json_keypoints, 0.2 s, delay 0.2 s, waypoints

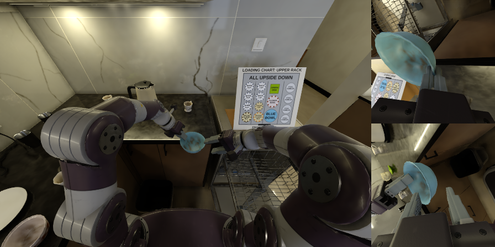R 359 -113 1015, 34 66 -67, -33 -59 -74, 50. L 435 11 989, 13 -49 -86, 51 78 -36, 5. Base. Head 0 43. Camera 24 0 1466, 73 0 -68, 0 -100 0
{"right": {"points": [318.5, -192.0, 1096.0, 370.4, -92.5, 1040.9, 347.4, -133.9, 989.2]}, "left": {"points": [419.7, 69.7, 1092.4, 441.2, 20.7, 984.2, 428.3, 1.3, 993.4]}, "base": [0.0, 0.0, 0.000], "head": [0.001, 0.751]}

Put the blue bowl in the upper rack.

{"right": {"points": [338.7, -162.7, 1065.5, 390.2, -62.6, 1011.1, 367.5, -103.8, 959.0]}, "left": {"points": [419.0, 69.3, 1091.9, 440.1, 18.2, 984.9, 430.0, 2.6, 992.2]}, "base": [0.5, -0.6, 0.001], "head": [0.013, 0.747]}
